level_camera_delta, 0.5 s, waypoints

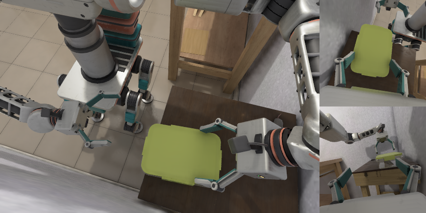R -147 512 207, 98 -21 -8, -8 0 -100, 144. L 101 473 90, -55 83 10, 19 1 98, 119. Camera 1064, -2 90 43, 100 2 0

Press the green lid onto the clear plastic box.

R500500500 L456497509497500484402
